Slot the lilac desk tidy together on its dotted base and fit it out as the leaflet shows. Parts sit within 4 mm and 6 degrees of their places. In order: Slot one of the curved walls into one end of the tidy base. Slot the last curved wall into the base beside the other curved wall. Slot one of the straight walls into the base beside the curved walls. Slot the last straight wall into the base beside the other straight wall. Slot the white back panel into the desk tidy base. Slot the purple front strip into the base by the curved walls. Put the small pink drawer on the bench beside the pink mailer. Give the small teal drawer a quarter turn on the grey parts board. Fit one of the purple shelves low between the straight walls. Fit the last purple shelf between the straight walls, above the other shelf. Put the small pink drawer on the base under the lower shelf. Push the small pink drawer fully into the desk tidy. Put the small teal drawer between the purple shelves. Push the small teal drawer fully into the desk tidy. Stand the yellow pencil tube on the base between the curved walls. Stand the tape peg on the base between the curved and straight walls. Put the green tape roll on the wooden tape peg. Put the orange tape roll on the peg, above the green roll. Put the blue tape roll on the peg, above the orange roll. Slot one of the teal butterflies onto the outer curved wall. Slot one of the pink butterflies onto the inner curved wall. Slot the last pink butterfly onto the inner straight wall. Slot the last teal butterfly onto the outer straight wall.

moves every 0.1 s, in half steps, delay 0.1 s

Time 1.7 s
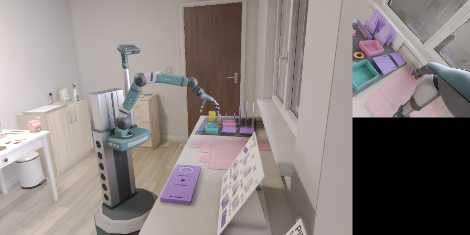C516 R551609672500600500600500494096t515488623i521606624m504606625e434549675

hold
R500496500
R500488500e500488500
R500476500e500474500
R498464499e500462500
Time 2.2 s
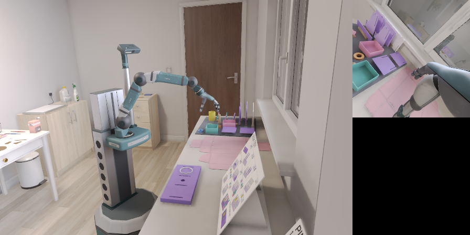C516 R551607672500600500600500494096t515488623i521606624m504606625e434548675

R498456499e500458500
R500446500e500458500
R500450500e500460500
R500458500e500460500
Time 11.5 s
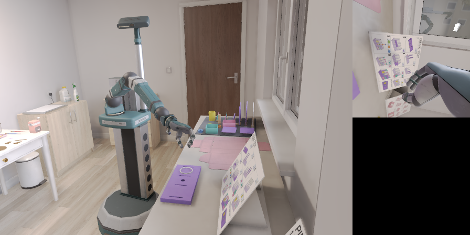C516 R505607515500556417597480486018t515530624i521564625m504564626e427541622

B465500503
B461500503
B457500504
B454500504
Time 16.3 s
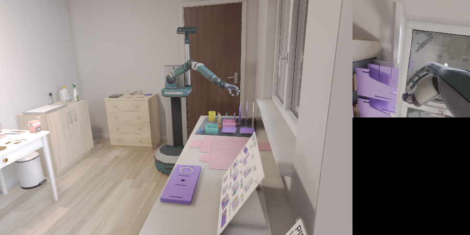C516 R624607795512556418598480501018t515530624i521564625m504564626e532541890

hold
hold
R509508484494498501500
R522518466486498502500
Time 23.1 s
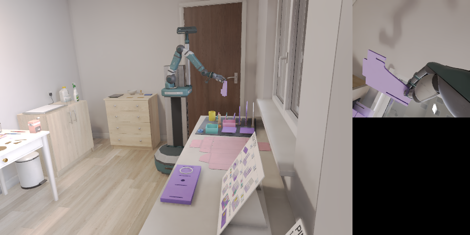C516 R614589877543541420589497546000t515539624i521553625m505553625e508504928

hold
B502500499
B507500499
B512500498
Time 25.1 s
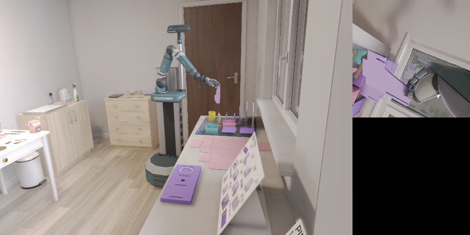C516 R583589795535541416593497538000t515539624i521553625m505553625e482504857

B571499488
B573499487
B574499487
B574499487
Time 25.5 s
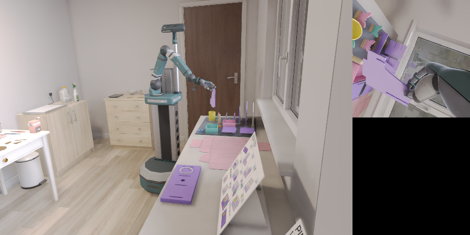C516 R568589761532541415594497534000t515539624i521553625m505553625e469504826

B574499487
R499498502 B574499487
B573499487
Rt502517493i500491496m500495498 B573499487
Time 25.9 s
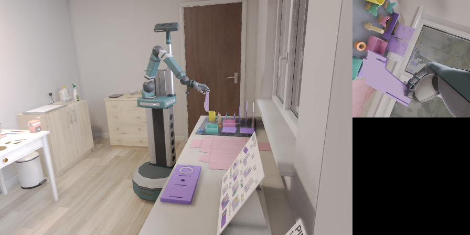C516 R550589726529541413595497530000t515539624i521553625m505553625e455504796

B572499487
B569499488
B568499488
B566499489
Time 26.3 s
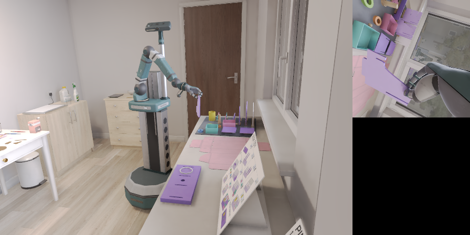C516 R532589693525541412597497526000t516539624i522553625m505553625e439504767

B563499489
B561499490
B557500490
B554500491
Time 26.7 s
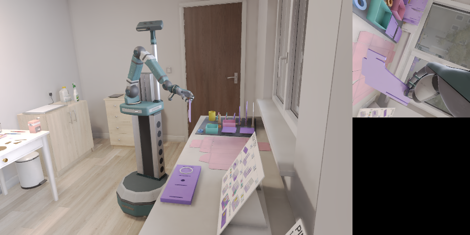C516 R514589665522541411597497523000t516539624i522553625m505553625e424504741

B551500490
B547499490
B544500491
B540500494
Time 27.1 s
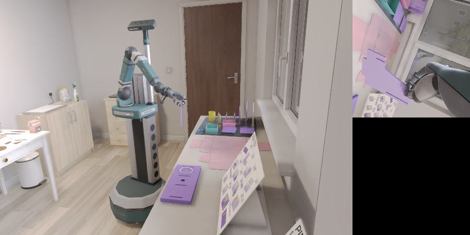C516 R500589642519541411598497520000t516539624i522553625m505553625e412504721

B535500494
B530500494
B525500495
B521500495
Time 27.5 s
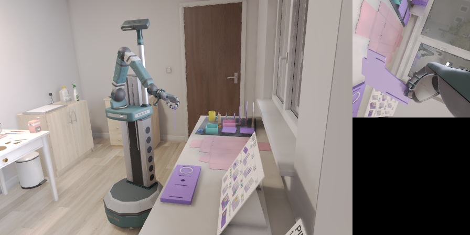C516 R489589627518541410598497518000t516539624i522553625m505553625e403504708

B517500496
B512500498
B506500499
B502500500
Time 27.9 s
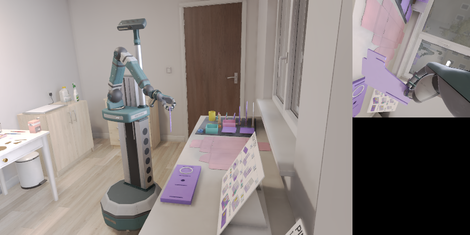C516 R484589619517541410598497517000t516539624i522553625m505553625e398504701

B503500502
B508500505
B513500508
B518500511
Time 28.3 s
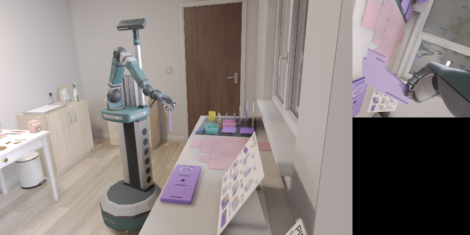C516 R484589618517541410598497518000t516540624i522553625m505553625e397504699

B522500514
B526500517
B531500520
R500500500 B536501523
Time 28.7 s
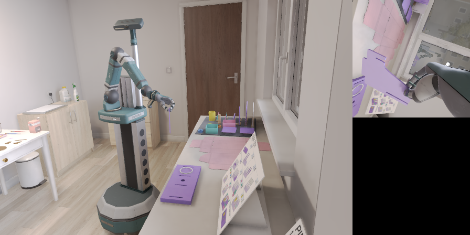C516 R483589614521541411598497521000t516540624i522553625m505553625e394504692

B540501526
B544501526
R500500500 B547501528
B551501531
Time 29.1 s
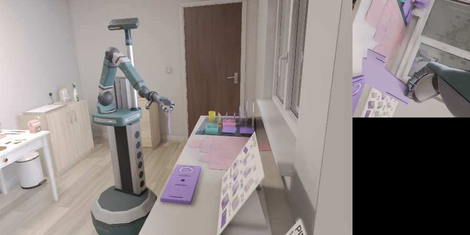C516 R483589608527541413596497529000t516540624i522553625m505553625e388504678

B555502534
B558502536
R500500500 B560502536
B562502537
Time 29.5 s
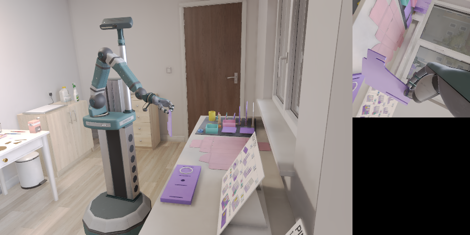C516 R483589598536541416592497538000t516540624i522553625m505553625e382504659

B565502539
B568503541
B570503543
B571503542
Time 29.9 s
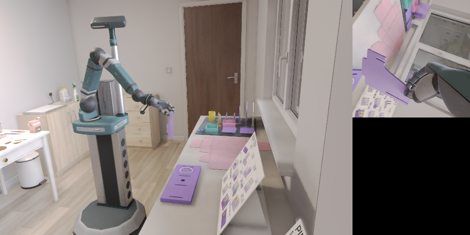C516 R485589587546541421587497549000t516540624i522553625m505553625e377504635

B572503543
B573503544
B573503544
B574503544
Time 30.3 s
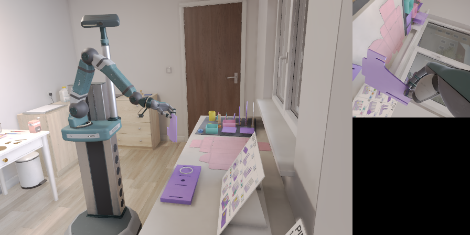C516 R488589575556541428579497561000t516540624i522553625m505553625e374504607

Ri498491497m500494497 B574503545
B574503545
B573503544
B573503544
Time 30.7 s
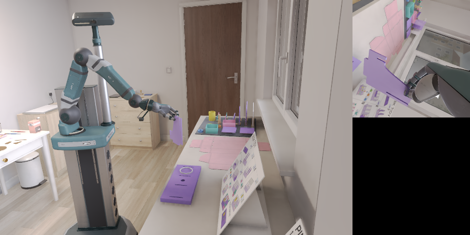C516 R493589562566541437570497571000t516540624i521554625m504553625e376504579

B571503543
B570503542
B568503541
B566503539
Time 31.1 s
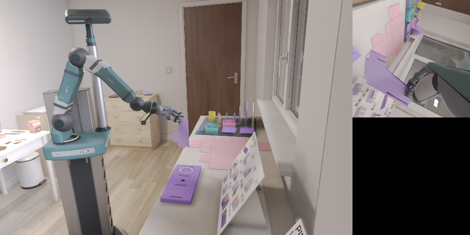C516 R500589552574541446560497580000t516540624i521554625m504553625e382504553

B563503537
B561503536
B558502534
B555502531
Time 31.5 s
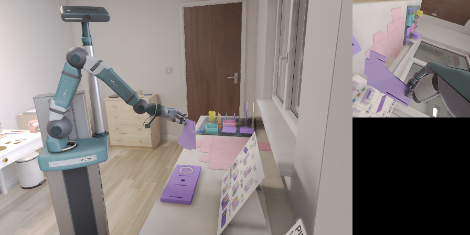C516 R507589543580541456550497587000t516540624i521554625m504553625e389504529

B552502531
B548502529
B544502526
B541502523
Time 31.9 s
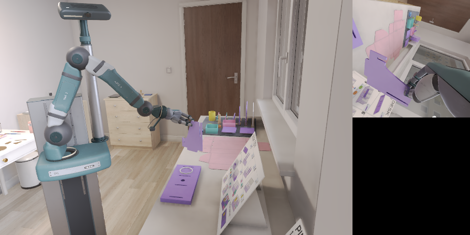C516 R513589536584541464541497591000t516540624i521554625m504553625e398504511

R500500500 B537501520
B532501517
R500500500 B528501516
B523501513
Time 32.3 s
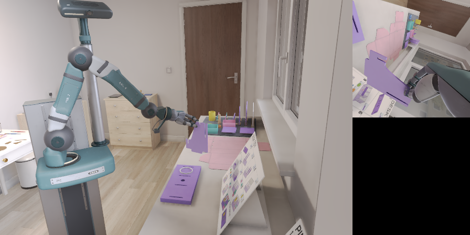C516 R519589532586541469535497594000t516540624i521554625m504553625e405504499

B519501509
B514501507
Ri499489496 B509501505
B504501503
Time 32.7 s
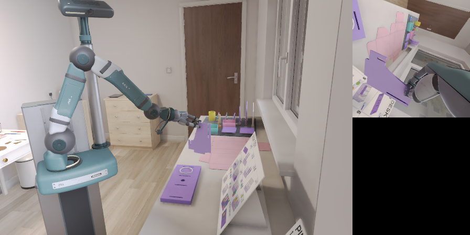C516 R522589529587541472532497595000t516540624i521554625m504553625e409504492

hold
hold
R491512516498496499500 B500500500
R481526533498492499500
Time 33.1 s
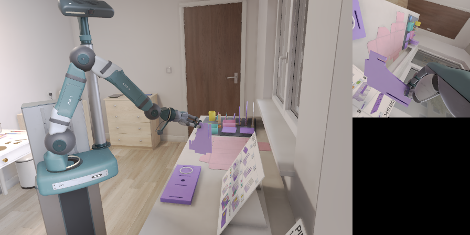C516 R522589529587541472532497595000t516539624i520553625m504553625e410504492

R474540550497488498500
R468548563497484498500
R464552568496484499500
R463552569494482498500
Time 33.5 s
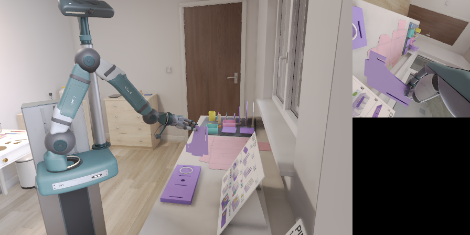C516 R517597539590539479523499597000t516539624i520553625m504553625e413506496

R462554571495482497500
R462554571497482498500
R467556565497484498500
R472558554498488499500
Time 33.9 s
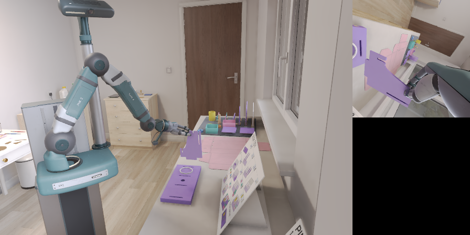C516 R509609554592537489511502599000t516539624i520553625m504553625e419511505

R481554533498492499500
R491546513
R497526505
R499508502t501516493i500489495m500496498
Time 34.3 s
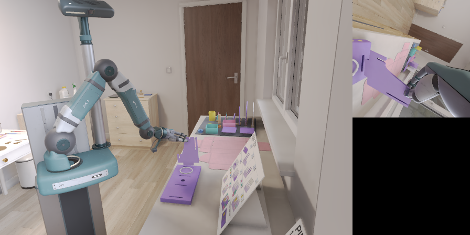C516 R506621561593536494505504600000t516539624i520553625m504553625e425518512

hold
hold
R499500502506500499500i499491496
R500502500508502499500
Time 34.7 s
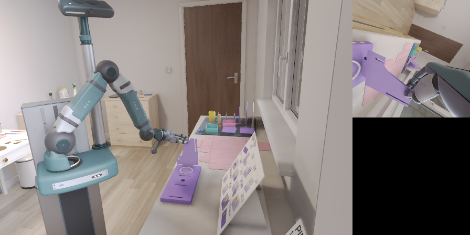C516 R506622562593536495504504600000t515539624i521553625m504553625e425519513

hold
R500500500
R500500500501500498500
hold
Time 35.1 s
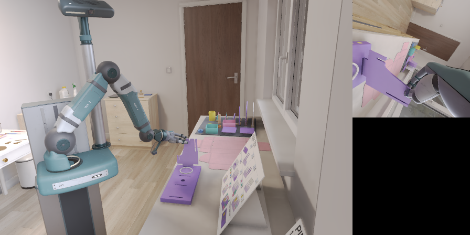C516 R506622562593535495505500600000t515539623i520553625m504553625e426520513

hold
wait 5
R501500498
R502500497
R502500497
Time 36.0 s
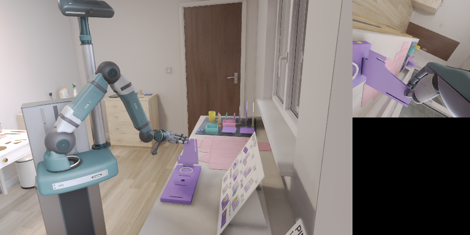C516 R506622562594535495505499600000t515539623i520553625m504553625e426520513

hold
R500500500500500500500
hold
Rt500516494i500490496
R498502499
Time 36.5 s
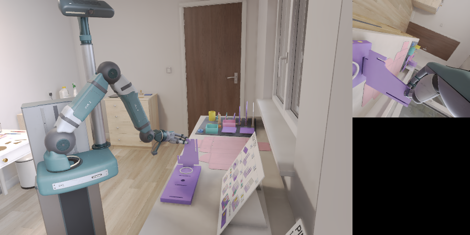C516 R506622561594535495506499600000t515539623i520553625m504553625e426520513

R498506499
R501506498
R501506498
R500508500
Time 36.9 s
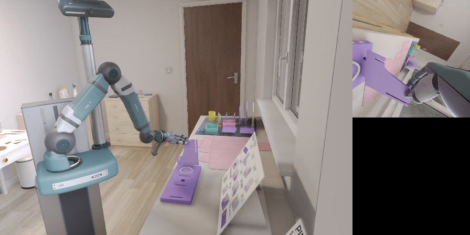C516 R506623561594535495506499600000t514539624i521553625m504553625e427521514

R500512500499500502500
R501514498499502504500
R497498500500500500500t504516494
hold
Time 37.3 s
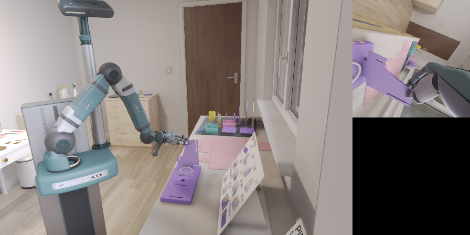C516 R507624561593535494506499600000t511540623i521553625m504554625e428522514

hold
Rt505516494
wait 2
R498494499499500502500
R498490499
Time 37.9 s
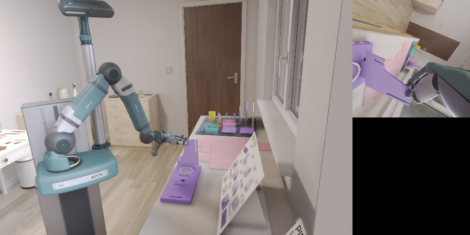C516 R506624561594535495506499600000t513540623i522553625m504554625e427521514

R498492499t506516494m500494498
hold
hold
R504500498506502502500
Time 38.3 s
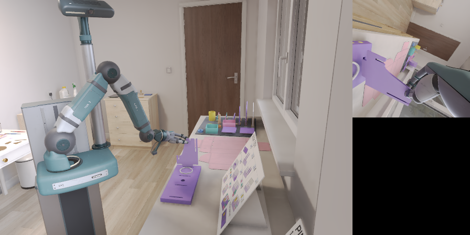C516 R506622561593535495506500600000t513539623i522553625m503554625e426520513

R508500496510504503500
R511500495512506504500
R510500497510504503500
R505500496506502502500t507517494
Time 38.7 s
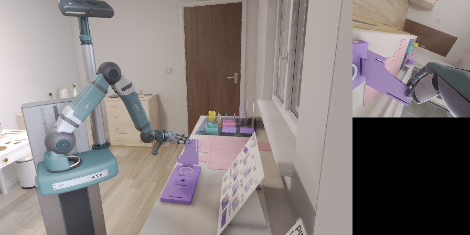C516 R508622561592538494509493599000t513539623i522553625m503554626e427521513

hold
R500500500500500500500
R500500500
hold
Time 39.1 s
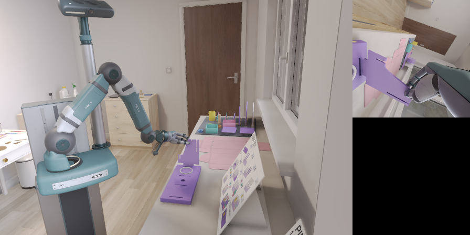C516 R508622560592538494510491599000t514540624i522553625m503554626e428521513

R501500496
R501502491500502500500
hold
hold
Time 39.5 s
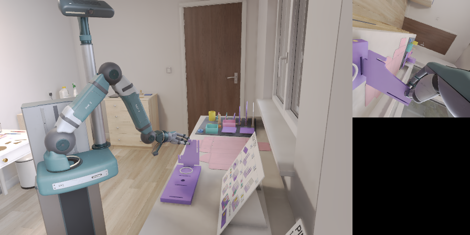C516 R508623559592538494511491599000t514540624i522553625m503554626e428521513

hold
R498500503496498499500
R498500506493498500500
R499498504496498499500
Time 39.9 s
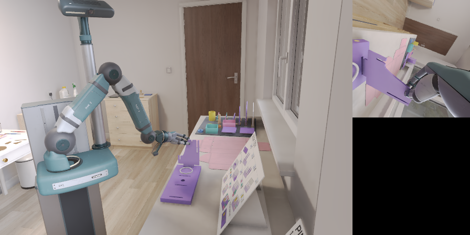C516 R508623560592538494510493599000t514540624i522553625m503554626e428521513

hold
R500500500
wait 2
R498504499t507516493i498489495m501494496
R497506500
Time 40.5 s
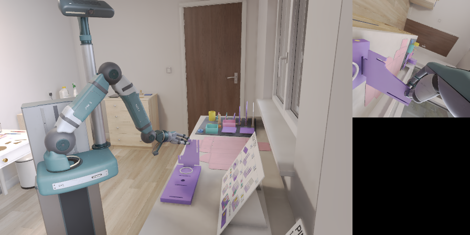C516 R508623560592538494509494599000t514540624i522553625m503554626e428521513

R499506502
R500508500
R498512499
R497514500
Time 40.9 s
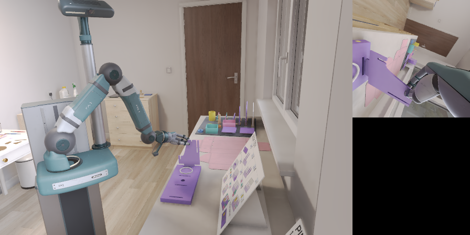C516 R508624560593537494509494599000t515539623i520553625m504553625e428522514

R500500500
hold
hold
hold
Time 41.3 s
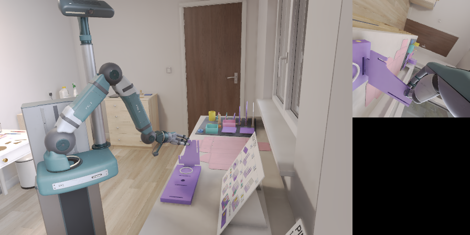C516 R508624560592538494509494599000t516539623i520553625m504553624e428522513

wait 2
R501494498498500499500
R500488497
R498490499
Rt504516494m500496498
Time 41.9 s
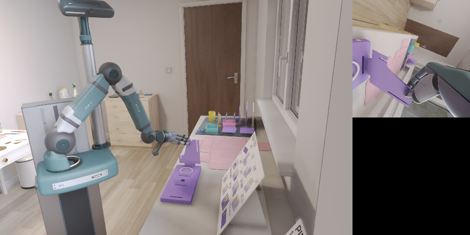C516 R508623560593537493509495599000t516539623i520553625m504553624e427521513

hold
hold
R502498501495500504500
R500498503490498507500
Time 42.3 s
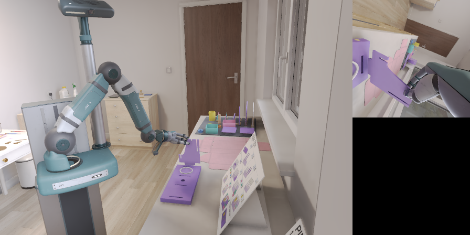C516 R508622560592538493509496600000t516539623i520553625m503553624e427521513

R499498502487498508500
R499500502488498506500t503516494
hold
R500498500499500502500
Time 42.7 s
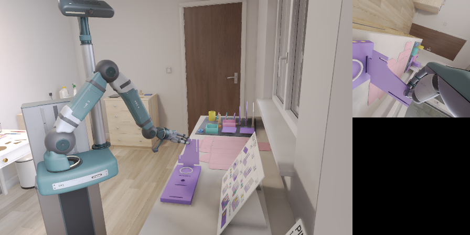C516 R508622560591541492507504600000t516539623i520553625m503553624e425519512

hold
R500500500
hold
R500506500
R498510499t502516494
